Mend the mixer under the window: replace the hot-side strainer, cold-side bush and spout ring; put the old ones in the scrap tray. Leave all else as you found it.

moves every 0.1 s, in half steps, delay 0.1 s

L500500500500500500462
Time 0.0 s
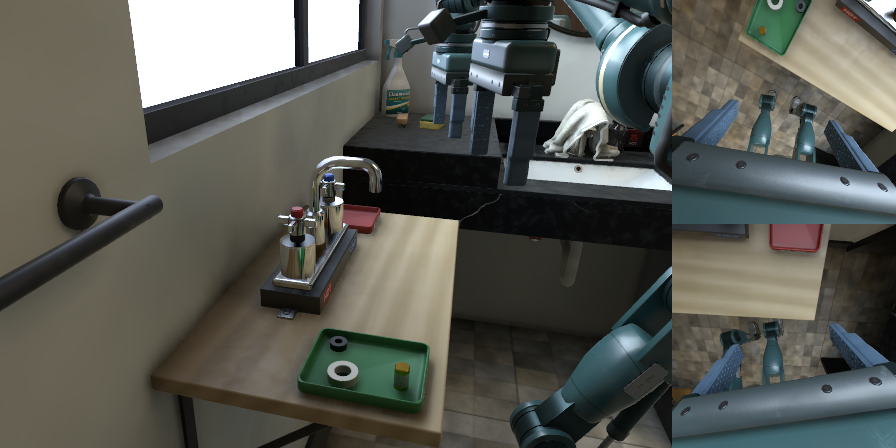C523 R551548474501600500496500600110e606473521 L546539384500600500497500600110e571500315

L491496488
L479488470e511494485
L466480451e521480477
L457474438e525480474
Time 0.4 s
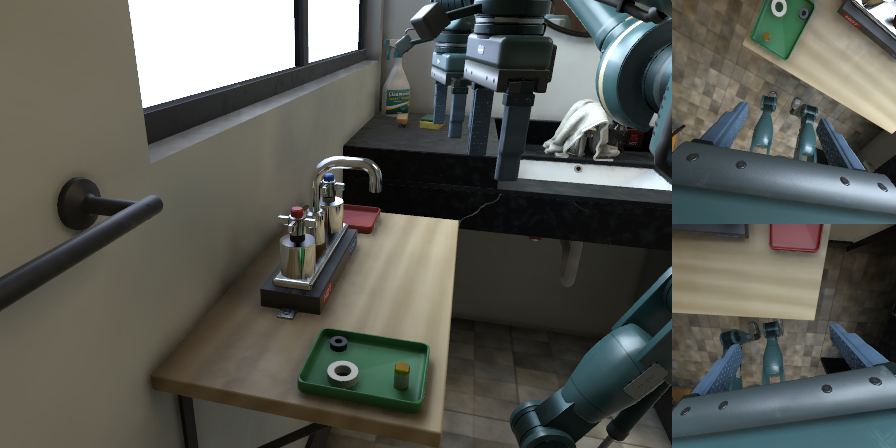C523 R551548474501600500496500600110e606473521 L544538381500600500497500600088e572499313

L459476440500498502500
L469482454
L481490474500500500500
L493496489
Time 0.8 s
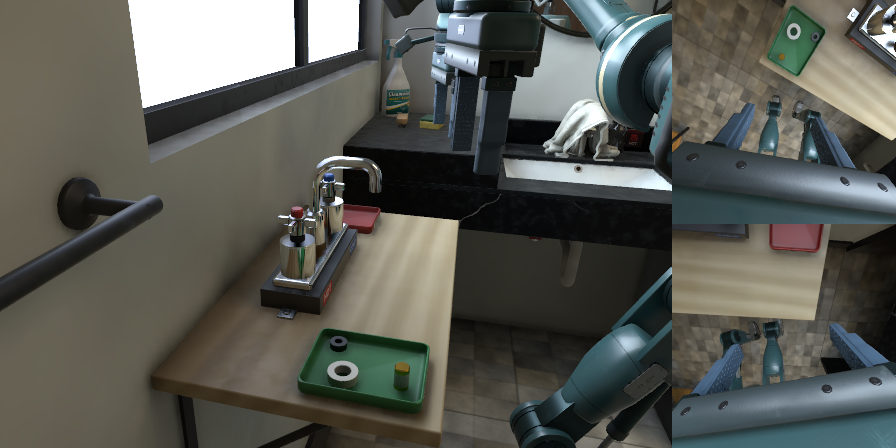C523 R551548474501600500496500600110e606473521 L535533368500600500496500600072e576497308

hold
L500500500
hold
hold
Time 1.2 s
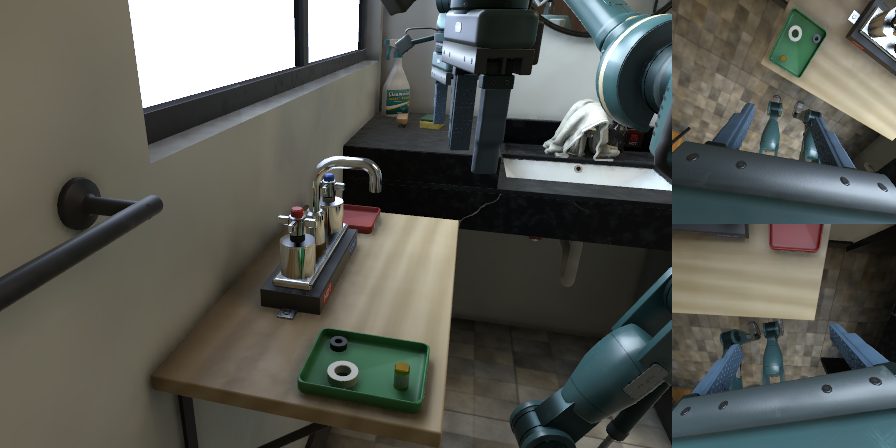C523 R551548474501600500496500600110e606473521 L535532367500600500496500600072e576497308

R501498504500502500500
R500496508498504500500
R499494515499506502500
R499492521499508502500
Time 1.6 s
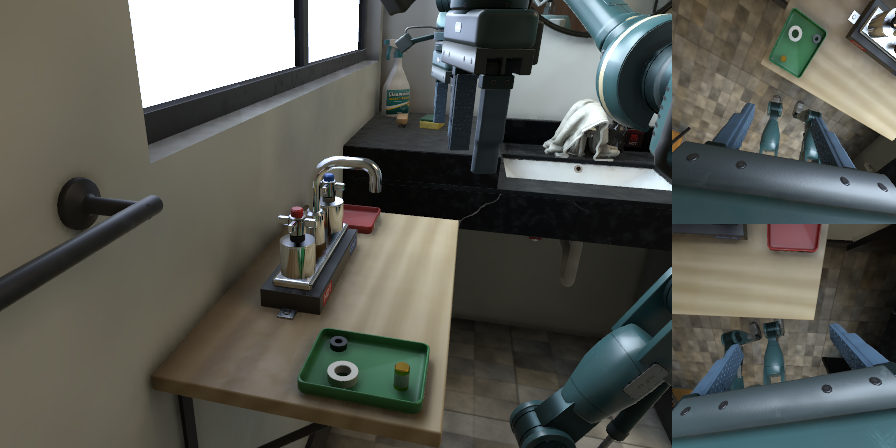C523 R551547475500600500498500600110e607473522 L535532367500600500496500600072e576497308

R500490525497510503500e524502513
R501488529497514503500e530502514
R503486530495516505500e533508517 L500500500
R504486534493516504500e536516522
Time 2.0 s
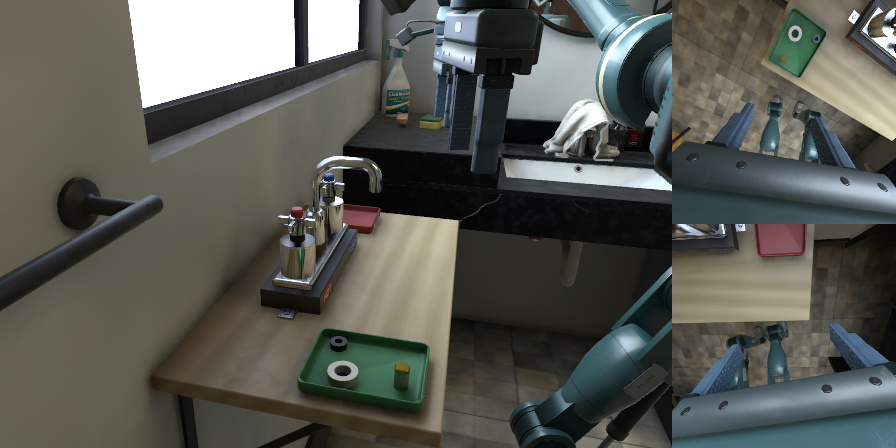C523 R552545481498600497507503600110e612474525 L535532368500600500496500600072e576497308

R505486538493518504500e537520524
R507488537491518504500e537526526
R506490536489518505500e539530526
R508494535488520503500e539536526
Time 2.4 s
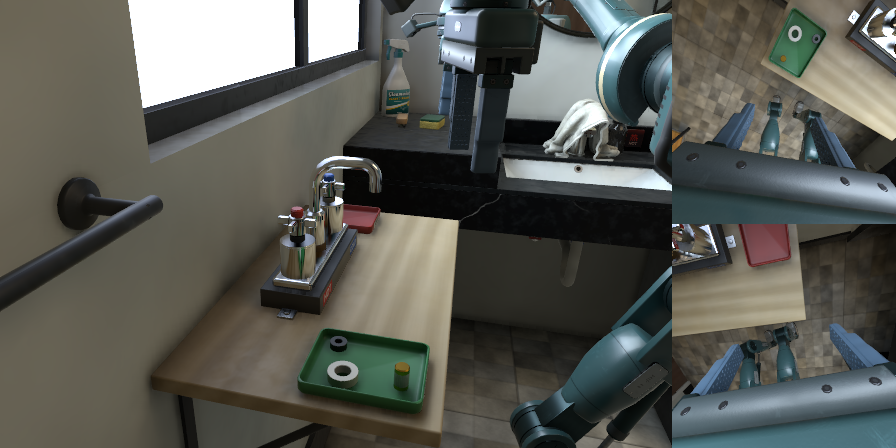C523 R553542488493599491520510597110e620479531 L534532368500600500496500600072e576497308

R510496533486520501500e537542526
R510498526484516502500e533546527
R509502521482514502500
R508506515482514500500
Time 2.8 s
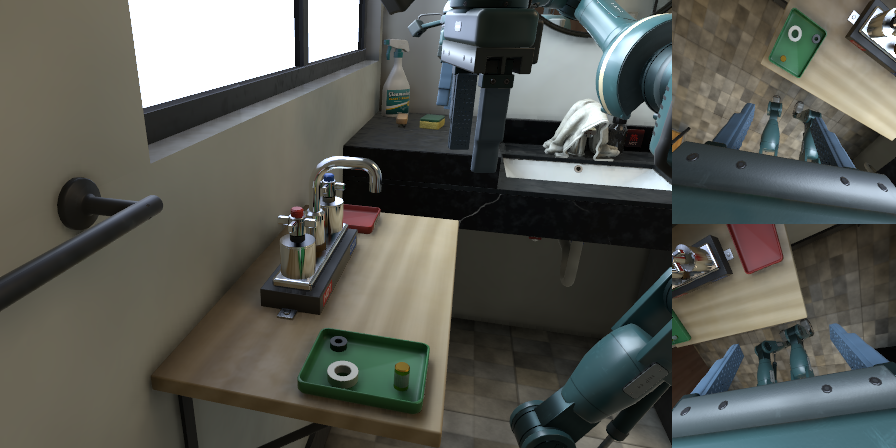C523 R555541494490598482532520593110e628488536 L534532368500600500496500600072e576497308

R506508507479512499500e515562521
R504510499479508499500e507566519
R500512490479504499500e500566516
R498512482481500496500e489564513
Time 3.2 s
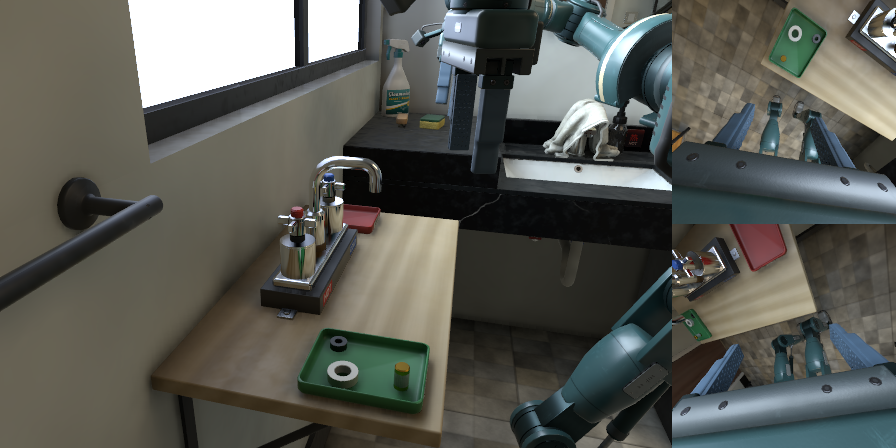C523 R556543496488593466540536584110e632502541 L535532368500600500496500600072e576497308

R496510472481498496500e478564509
R491508463483494496500e468560505
R490504457485490497500
R489502451487488497500e452548497 Le502500500
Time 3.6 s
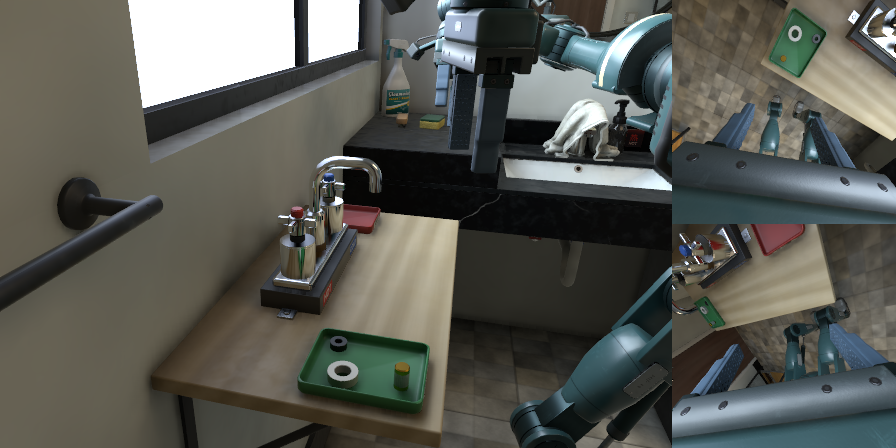C523 R554545489491588453539546580110e627515543 L535532368500600500496500600072e576497308

R488498447489486496500e443540495
R489492443493482497500e436526488
R490488441498482499500e435514485
R490486441502482500500e434508481
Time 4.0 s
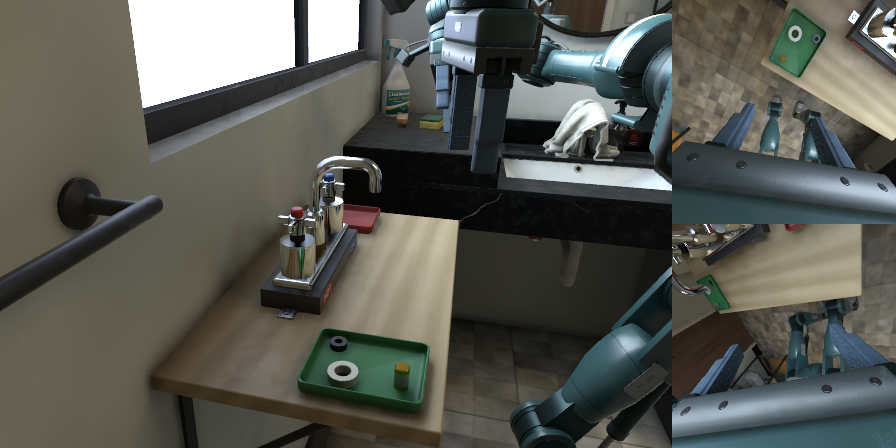C523 R552544477499585447530551581110e615524542 L534532368500600500496500600072e576497308

R493484442504480501500e433496479
R495482446508480500500e434486474
R496480449511482502500e438480473
R497480453513482503500e444470472 Le500498500
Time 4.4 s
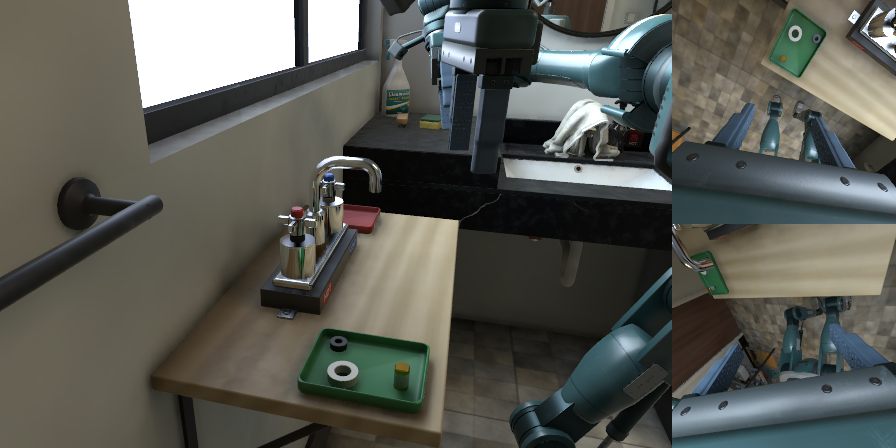C523 R550540465507587451518547586110e601523537 L534532368500600500496500600072e576497308

R501482459517484504500e450464471
R502480463519486504500e454458470
R501480469519486504500e460452468
R500480473520488506500e466452469
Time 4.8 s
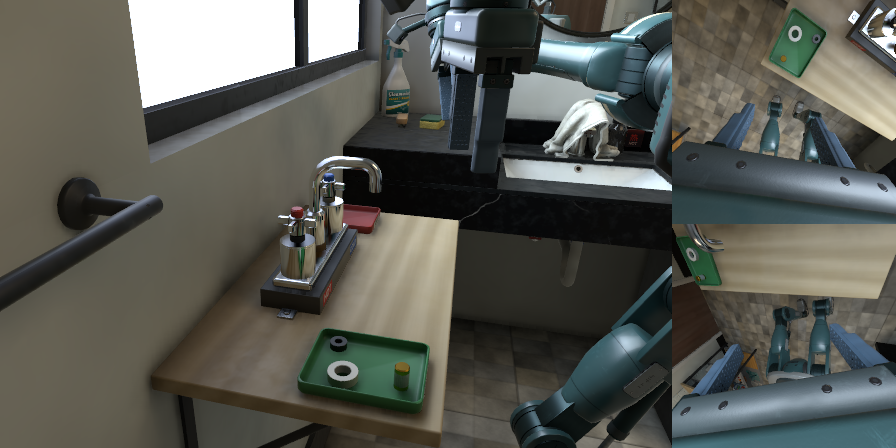C523 R550537456509593464506535593110e589516531 L535532368500600500496500600072e576497308

R501480477520492508500e473454471
R502482483520494508500e479452472
R501484487520494506500e486450475
R500484490520496506500e488456476
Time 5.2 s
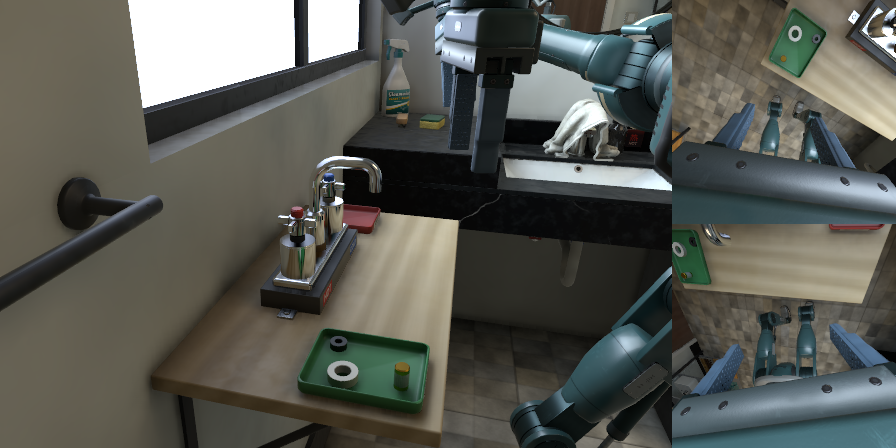C523 R550532452507598480499520598110e583505524 L535532368500600500496500600072e576497308

R501486494518498506500e493460479
R501488496516498507500e495464481
R499488496514498505500e496468482
R500490498512500506500e499474486
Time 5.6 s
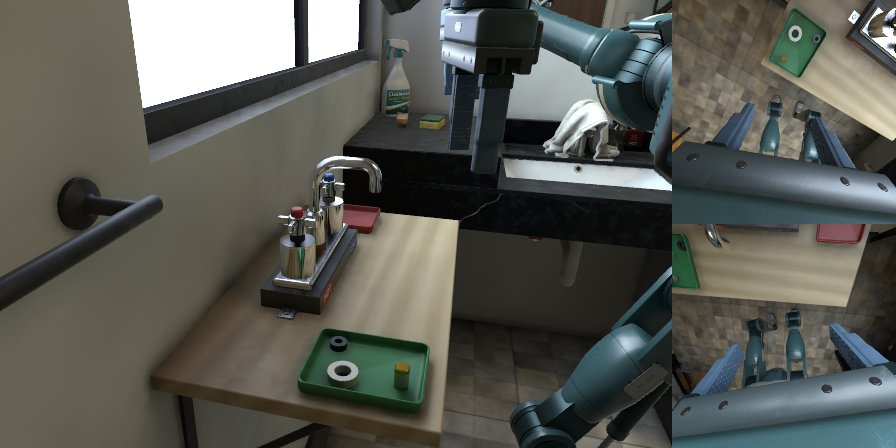C523 R550529450503600493496507600110e581496519 L535532368500600500496500600072e576497308

R500492500509500504500e500482490
R500494500507500503500e500486492
R498496500504500501500e501488494
R500498500
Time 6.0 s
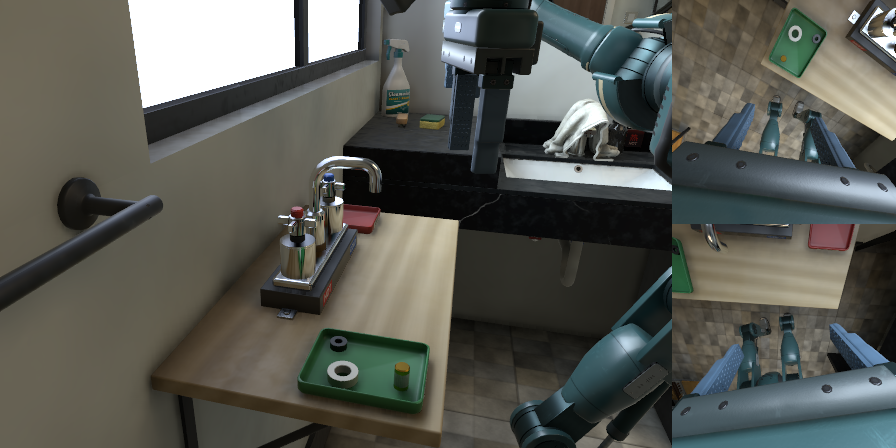C523 R550528450500600500496500600110e581491517 L535532368500600500496500600072e576497308

hold
hold
R497500497500500500460
R489502480500500500460
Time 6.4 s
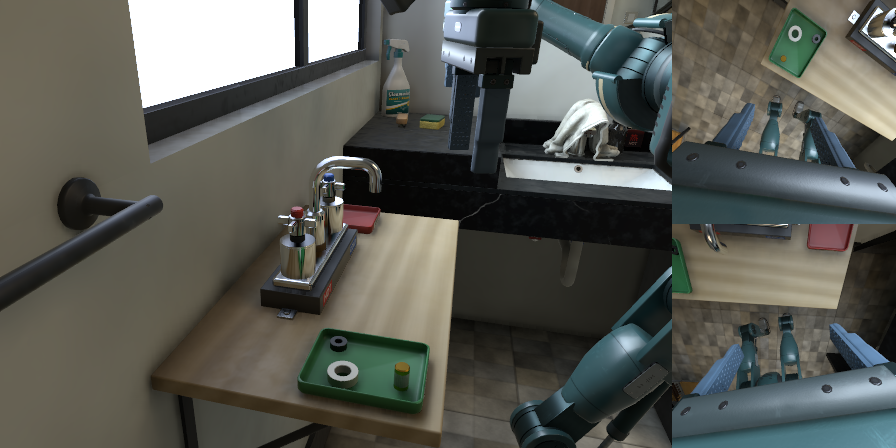C523 R550528450500600500496500600110e581491516 L535532368500600500496500600072e576497308

R480504459500500500460 L498500500e504488501
R471508437500500500460 L498500500e504488501
R465510422500500500460 Le502496500
R461510413498500500460
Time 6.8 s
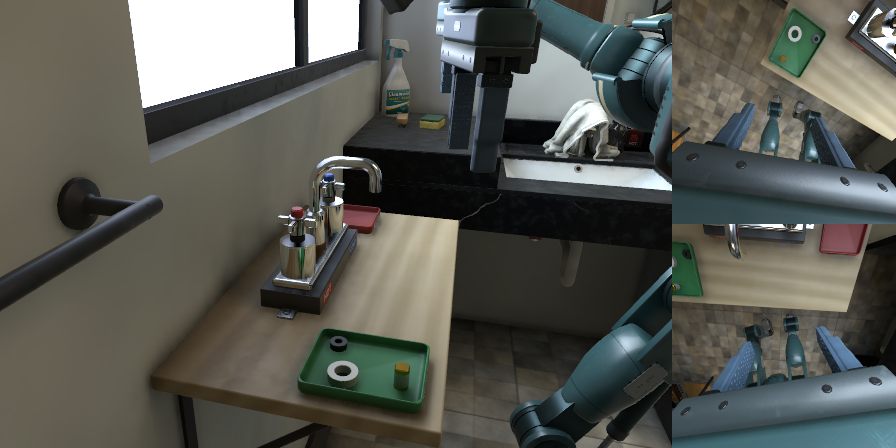C523 R545529440500600500496500600074e576489509 L534532368500600500496500600072e577495308

R458510409499500502466
R459510413
R463510422
R472508441
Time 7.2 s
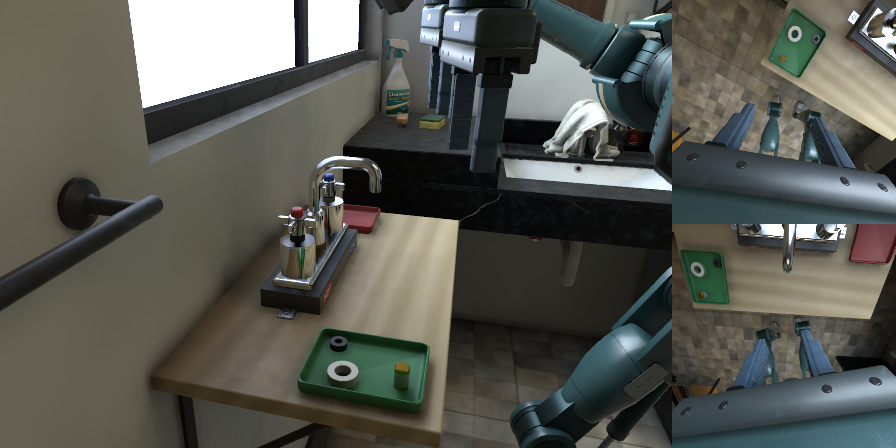C523 R536531421500600500496500600038e566488492 L534532368500600500496500600072e577495308

R480506459
R491504479
hold
hold
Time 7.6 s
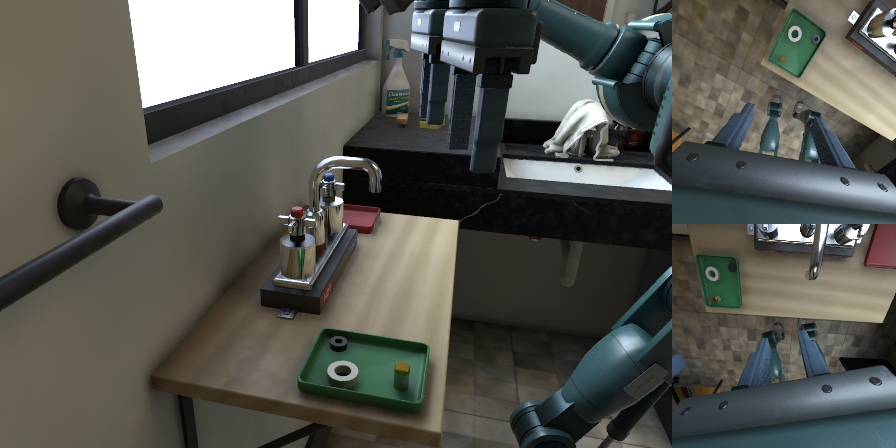C523 R532532414500600500496500600036e563488482 L534532368500600500496500600072e577495308

hold
R500498500
R500500500
R500510500e502504500 L500510500e500512500
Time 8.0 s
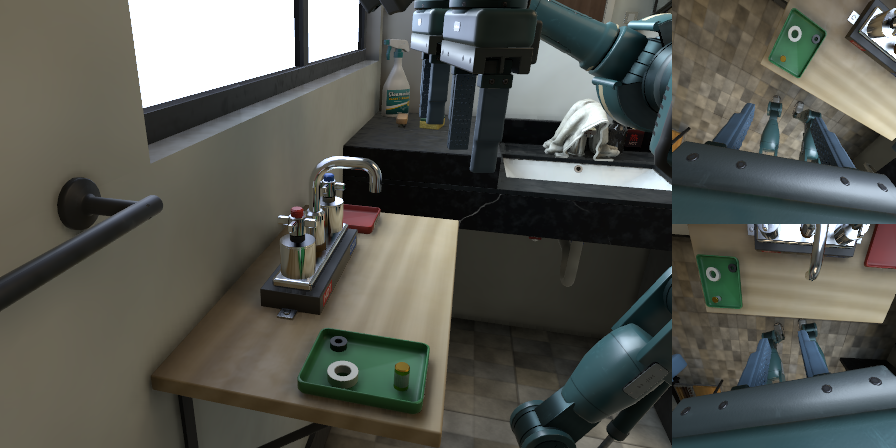C523 R532532414499600500496500600036e563488482 L534532368500600500496500600072e577495308

R500526500e502520500 L500526500e500528500
R500536500e502534500 L500538500e500538500
R500534500e500536500 L500534500e500536500
R500524500e500526500 L500522500e500524500
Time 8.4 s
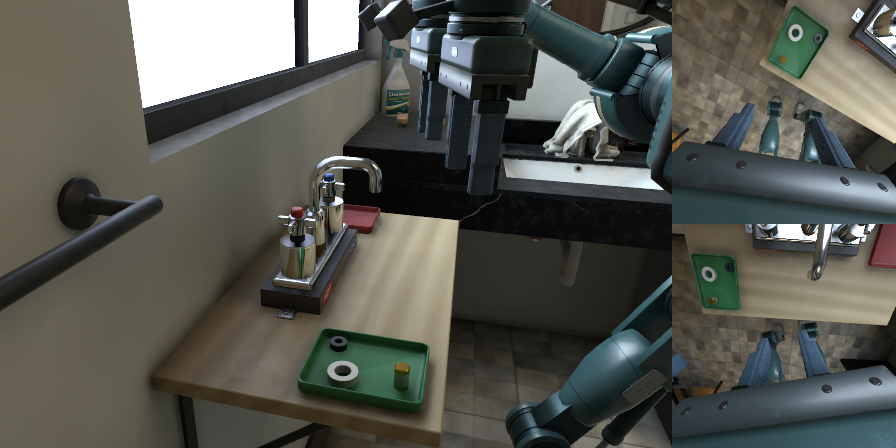C523 R532537414499600500496500600036e563492482 L534537368500600500496500600072e577500308

hold
hold
hold
L500502500
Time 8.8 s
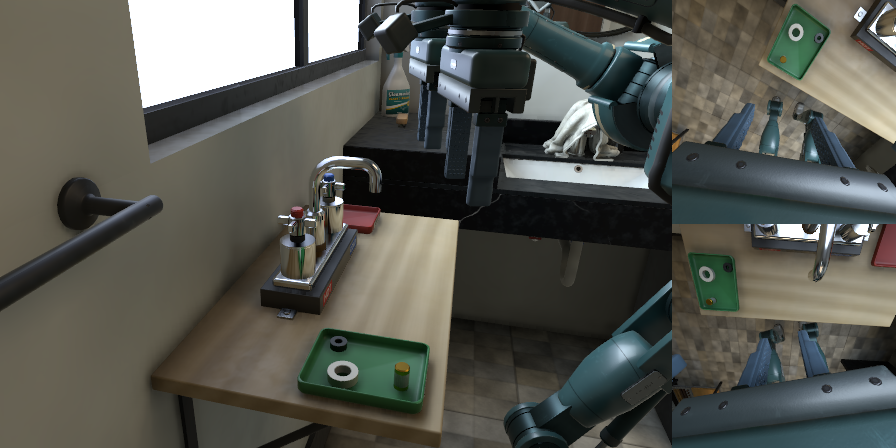C523 R532540414499600500496500600036e563496482 L534540368500600500496500600072e577503308

hold
R500500500 B502500498
B512498489
B526495474
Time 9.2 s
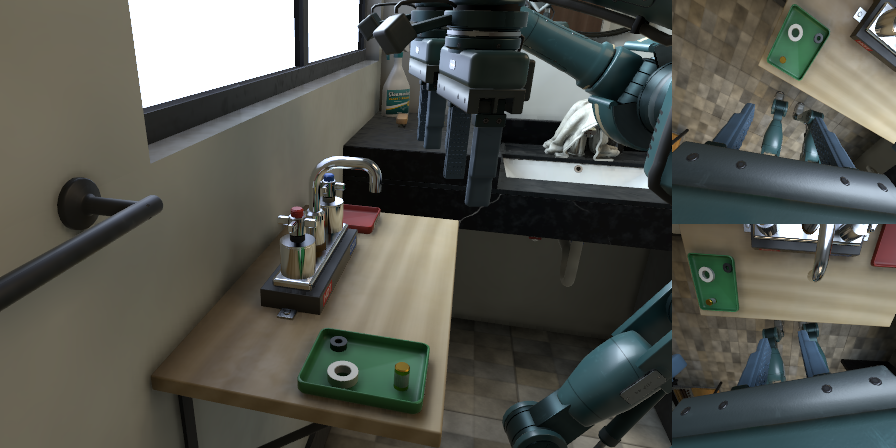C523 R532540414499600500497500600036e563496482 L534540368500600500496500600072e576503308

B540492460
B550490451
B556488446
B556488445
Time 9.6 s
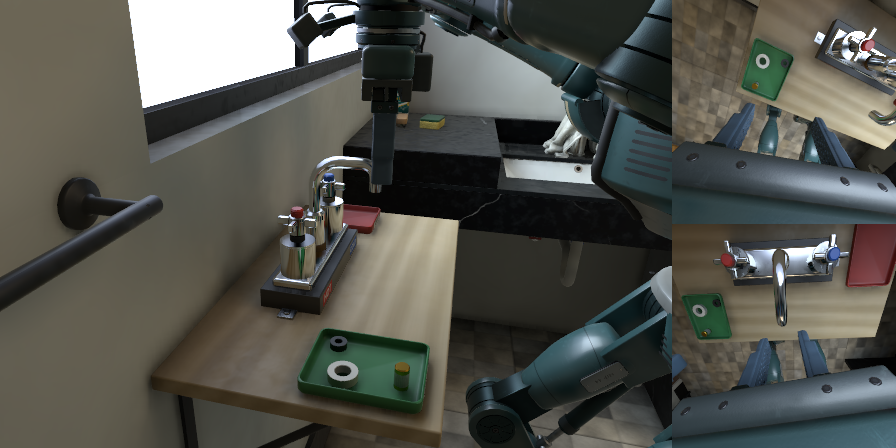C523 R515540432499600500509500600036e556496493 L511540386500600500509500600072e550503319

B551489448
B542491457
B530494470
B516497484
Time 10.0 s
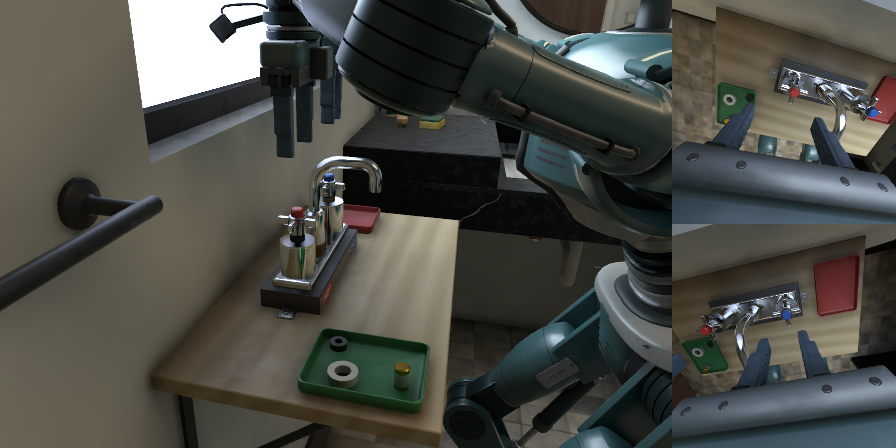C523 R498540455499600500523500597036e548496511 L488540410500600500523500597072e515503340

hold
hold
hold
hold
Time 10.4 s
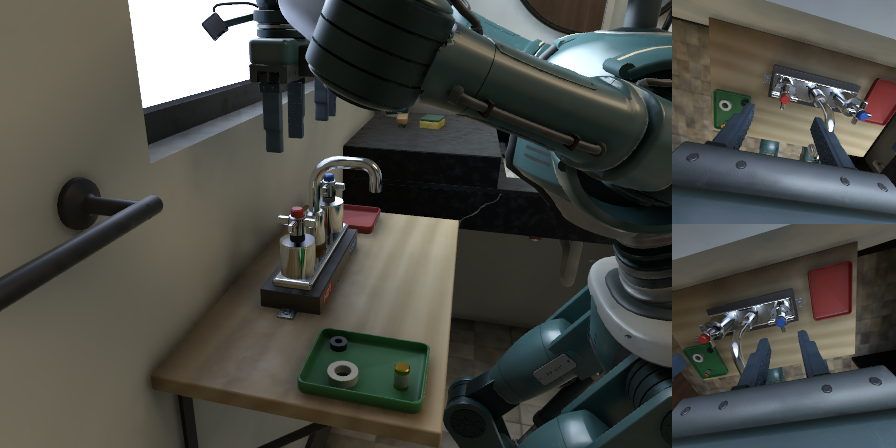C523 R498540458499600500525500597036e546496514 L486540413500600500525500597072e509503344

hold
hold
L502504500
L504524501
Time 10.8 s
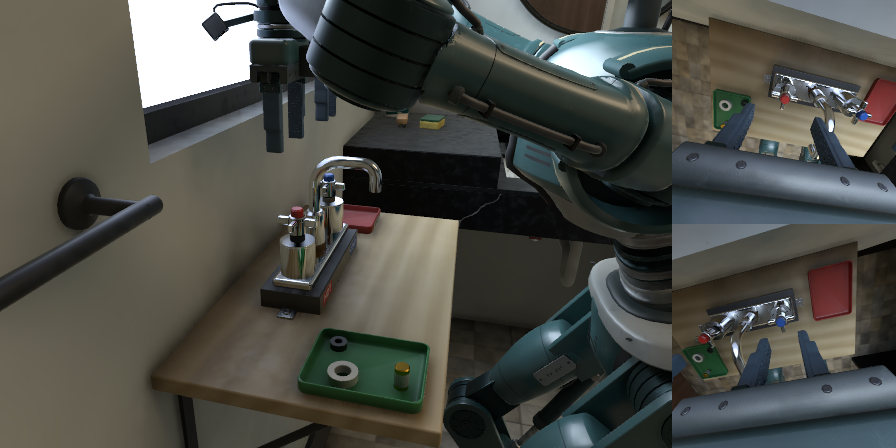C523 R497540458499600500525500597036e546496514 L486540413500600500525500597072e509503344

L507552503
L511580504500500498500
L513598503
L511598502500500498500
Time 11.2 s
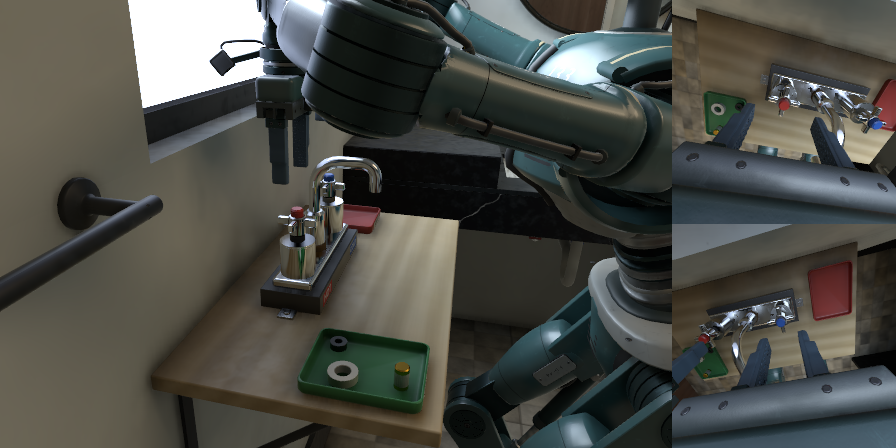C523 R497540458499600500525500597036e546496514 L488553414501600500525500597072e508508342

L506586501
L502564501e496520501
L500540500
L500518500
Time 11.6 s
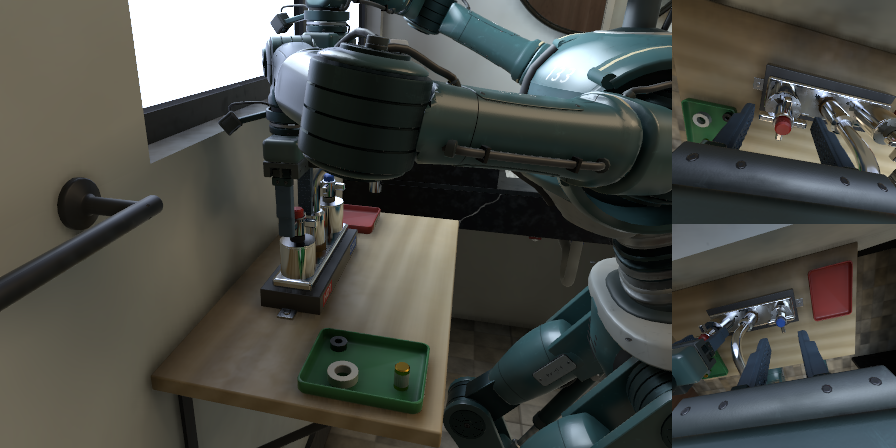C523 R497540458499600500525500597036e546496514 L489570414502600500525500597072e507516341

L500506500
hold
L500498500500500500474
hold
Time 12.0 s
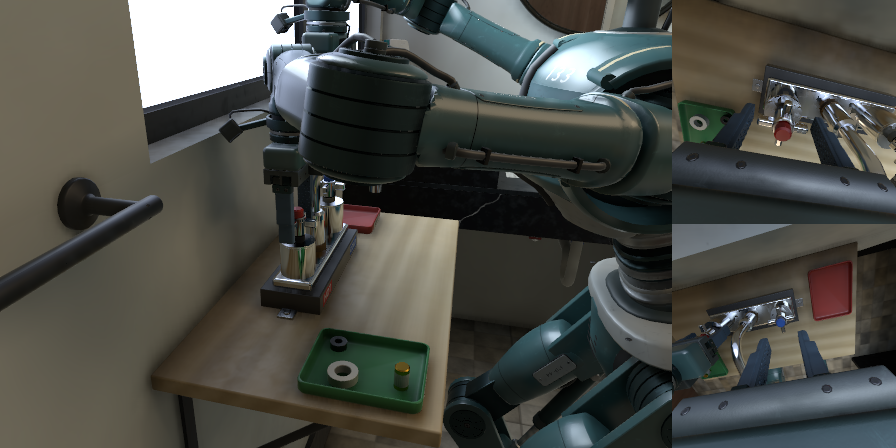C523 R497540458499600500525500597036e546496514 L489572414502600500525500597072e507517341

hold
L500500500
hold
hold
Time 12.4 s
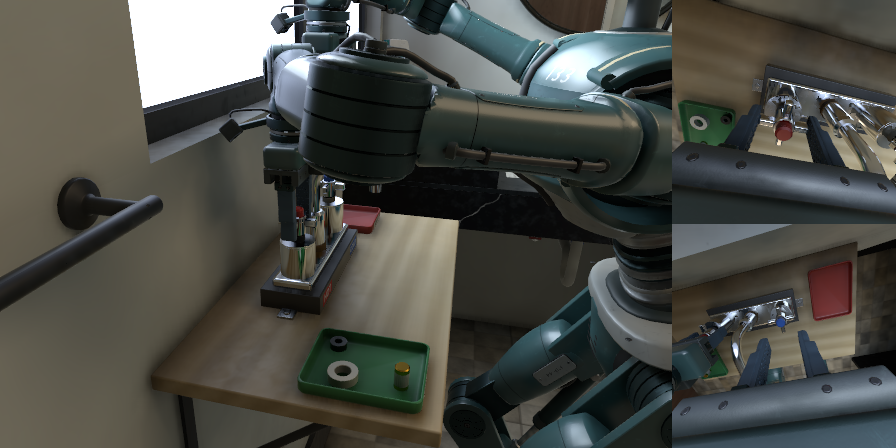C523 R497540458499600500525500597036e546496514 L489571414502600500525500597057e507517341

hold
hold
L500480500
L500456500
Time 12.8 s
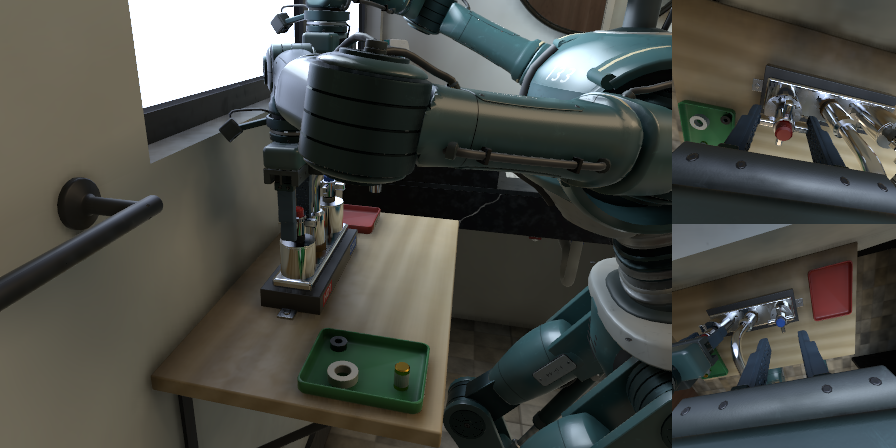C523 R497540458499600500525500597036e546496514 L489571414502600500525500597057e507517341

L500424500
L503424495
L497440478
L493460454
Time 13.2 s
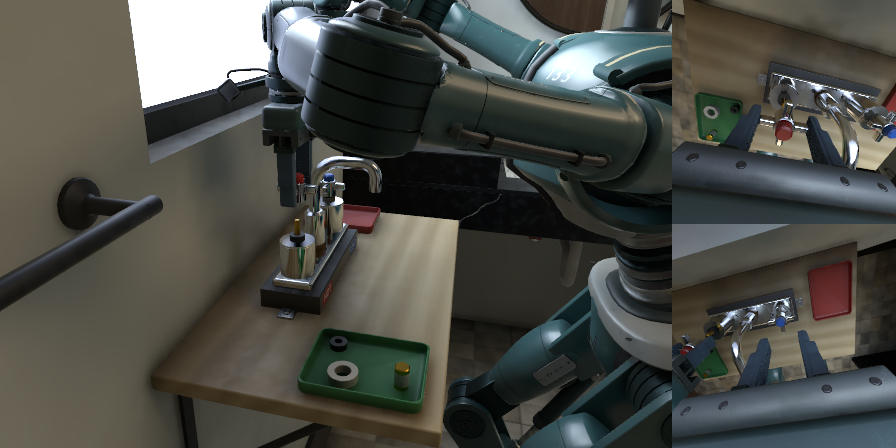C523 R497540458499600500525500597036e546496514 L489557413501600500525500597057e508512341

L490500432
R499500496 L490536420
R494504475 L487558417
R490506449 L487562419e535528438
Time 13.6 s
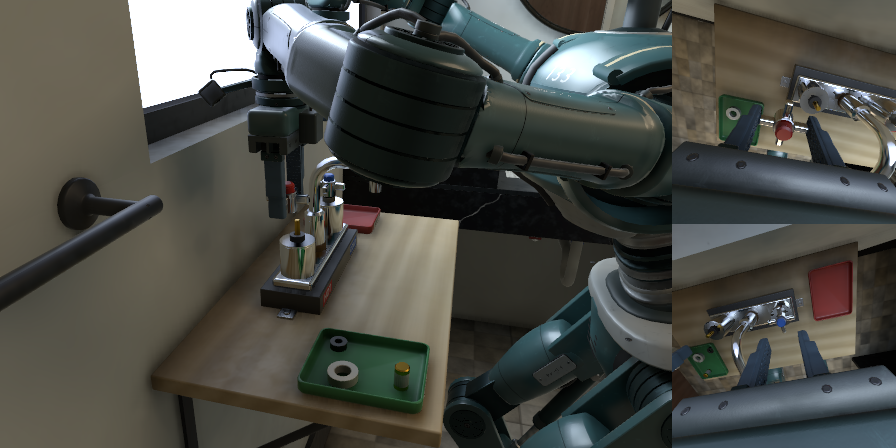C523 R497540457499600500525500597036e546496514 L487559398501600500525500597057e512513331

R486510423 L488568423498500500500
R481512404500500498500 L490576430
R479514394 L493586444
R479518394 L494590456
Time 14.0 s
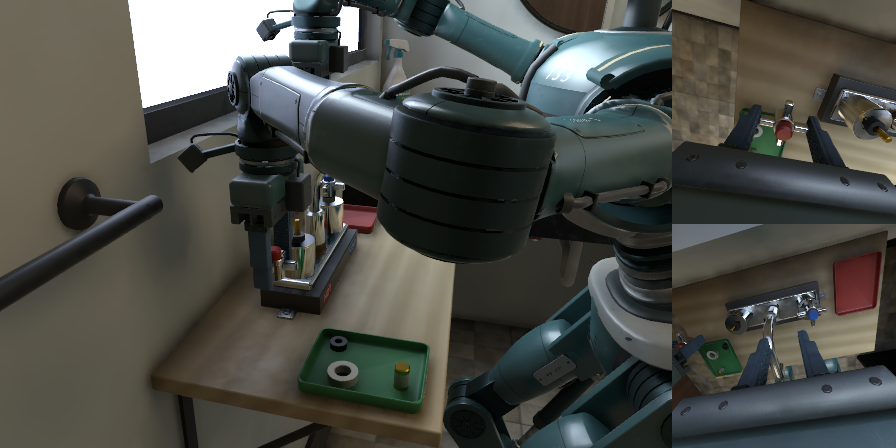C523 R493542439500600500525500597036e540496501 L484575382502600499525500597057e520520318

R481532400500500500500 L495590470
R482548408 L496586482
R485570429 L498568492
R489582455498500500500 L499546496
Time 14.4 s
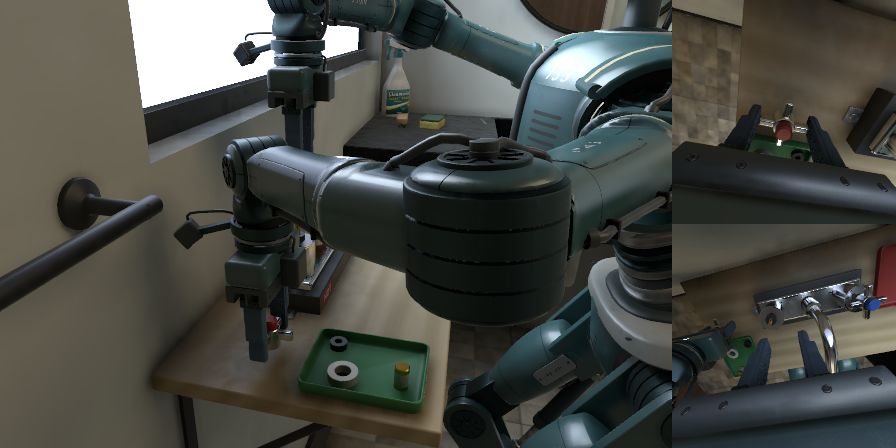C523 R490549420501600500525499597036e535501479 L483592377502600499525500597057e523528314

R495572479 L500522500
R498550492
R498526500500500500500
R499508502
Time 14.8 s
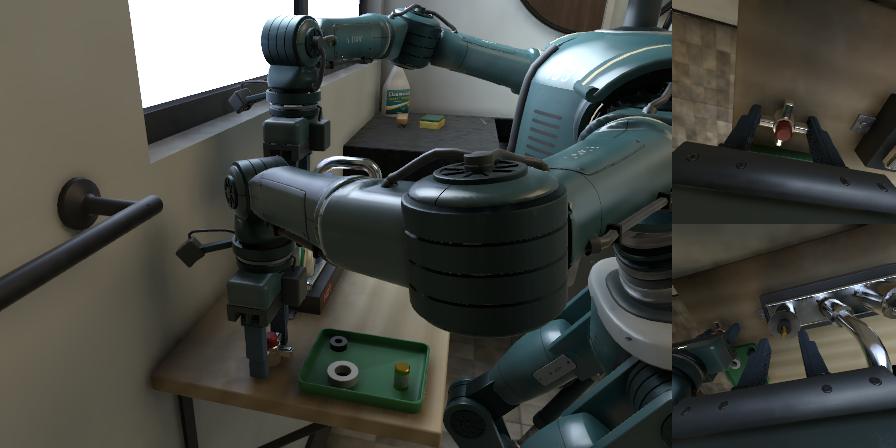C523 R489564414501600500525500597036e532509474 L483598376501600500525500597057e523530314

hold
hold
R500514500 L500504502
R500530498e500506502 L500500502500500498515
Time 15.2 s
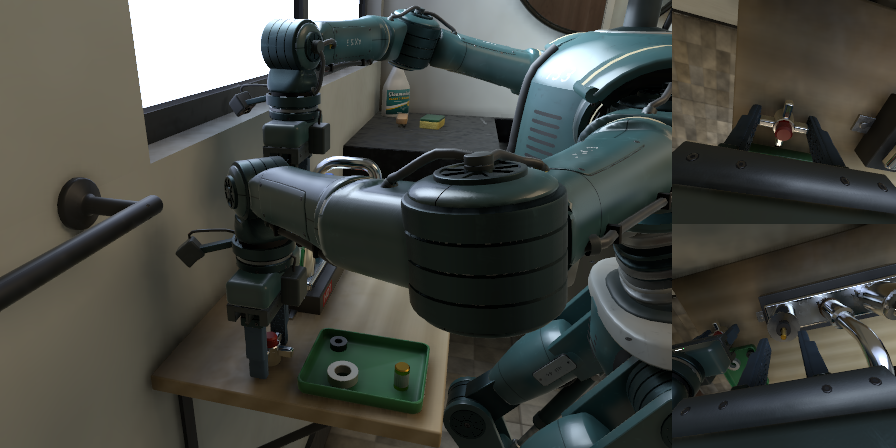C523 R488565414501600500525500597036e532509475 L483598376501600500525500597057e523530314

R500538498 Le498492500
R500536500 L500498500
R500530500 L500482500
R498522500500500500477 L500466500
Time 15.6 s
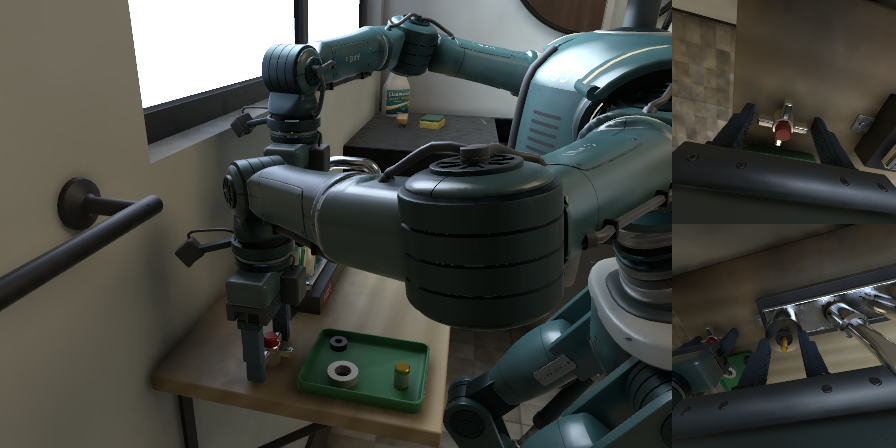C523 R489573414501600500525500597036e532511475 L483597377502600499525500597072e522529315

R500512500 L500450500
L500444500
L501454498
L500468500
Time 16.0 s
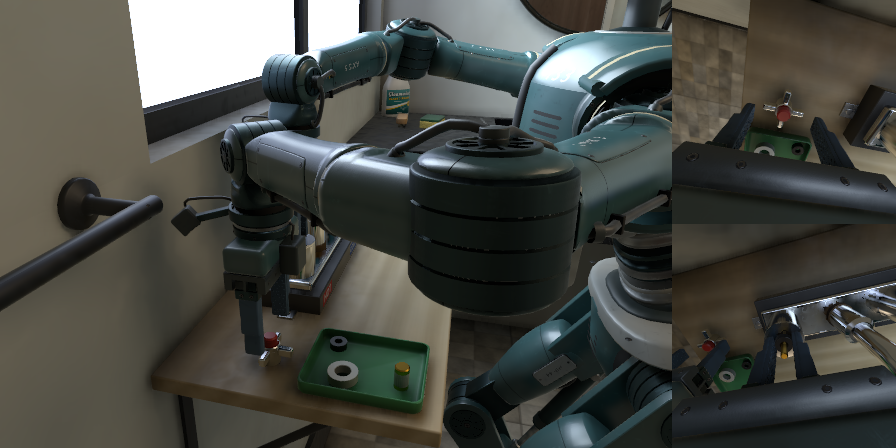C523 R489575414501600500525500597021e531513475 L483587376502600499525500597072e523526314

L500484500
hold
hold
hold
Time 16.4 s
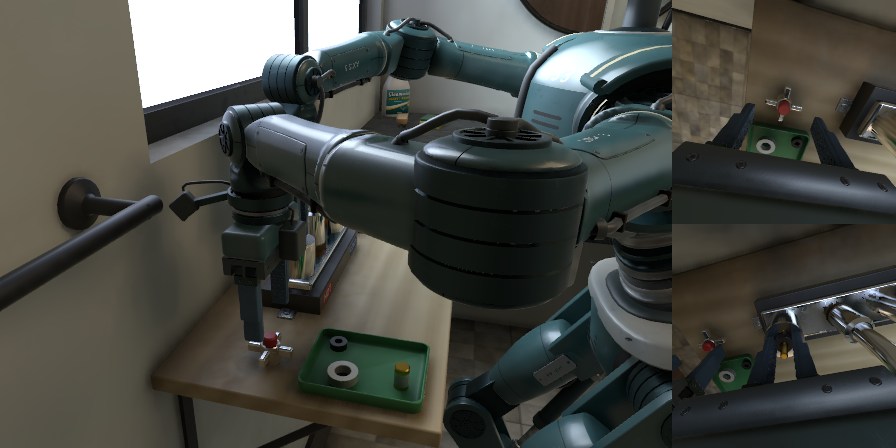C523 R489575414501600500525500597021e531513475 L483584376502600499525500597072e523525314

L500500500
R500496500
R500478500
R500458500
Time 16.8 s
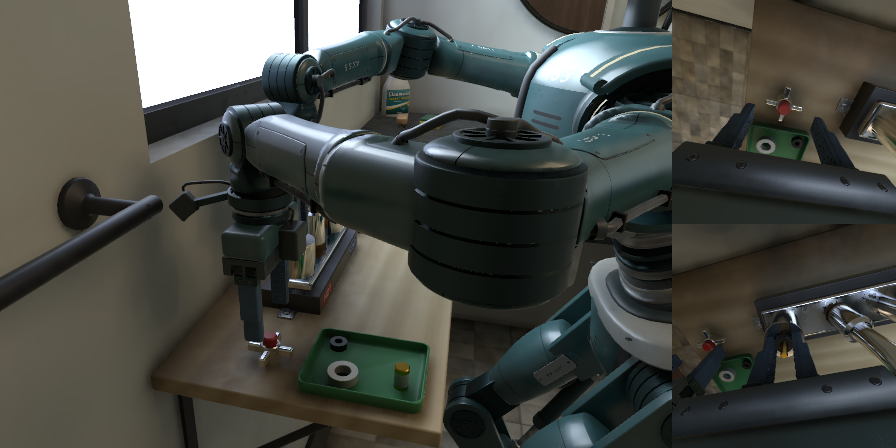C523 R489575414501600500525500597021e531513475 L483584376502600499525500597072e523525314

R500444500
R502434501
R507420504
R515412513 L500496500
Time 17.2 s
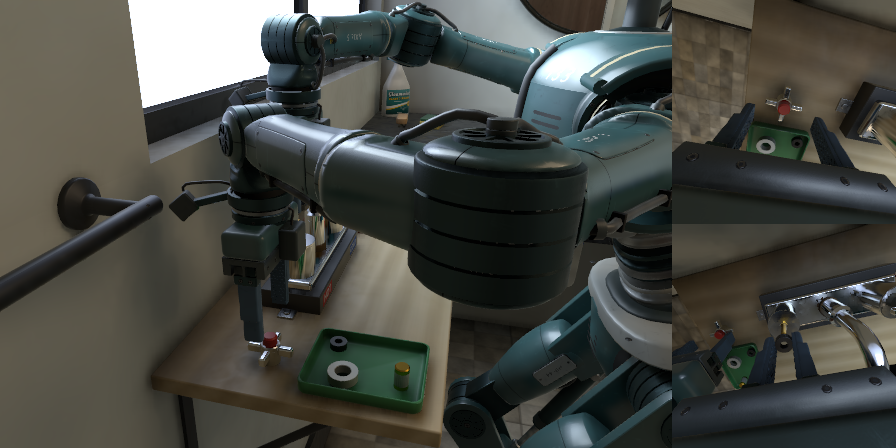C523 R489561414501600500525500597021e533507474 L483584376502600499525500597072e523525314

R534416529 L500476502
R552430545 L501450506
R565452559 L504426524
R575476565 L507416546500500500492e478466528
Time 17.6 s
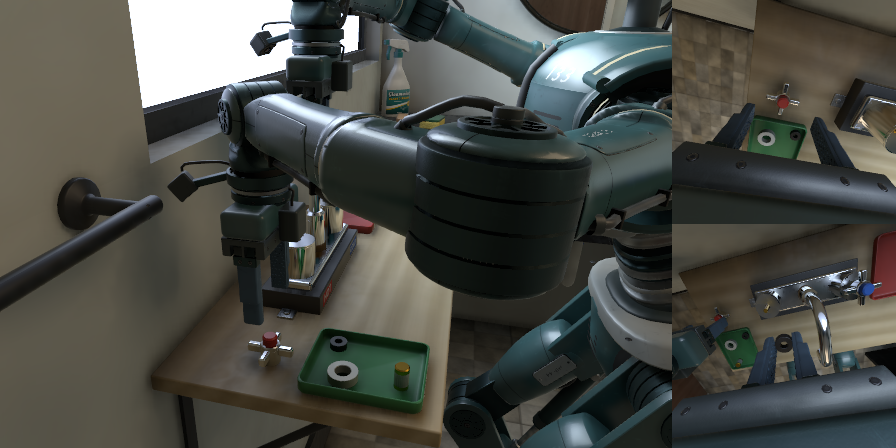C523 R497544421501600500525500597021e536498482 L484577377502600499525500597072e523523314

R580496568 L511430571e465464545
R580508570e532488591 L514452593e455468562
R576522569e535496586 L514472605e452474575
R573536565 L514486605
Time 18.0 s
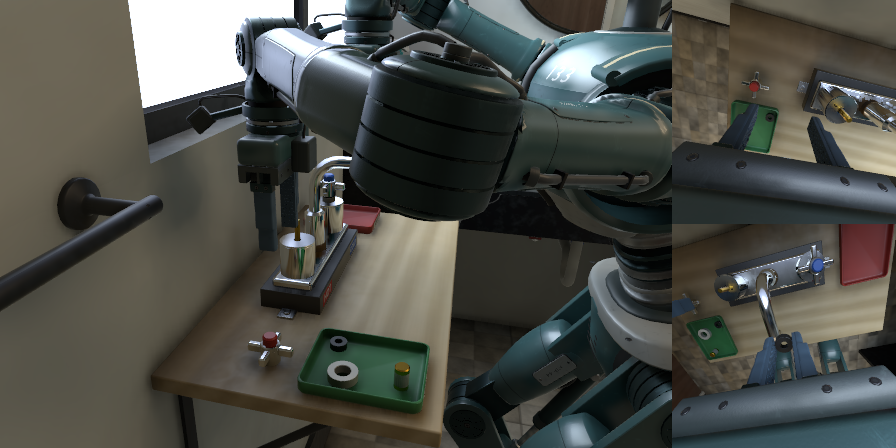C523 R514543436500600500525500597021e542493503 L486563394502600499525501597064e516516324

R564558555 L514506593
R552576545 L512524575
R536590531 L505536546
R523598519 L501538520
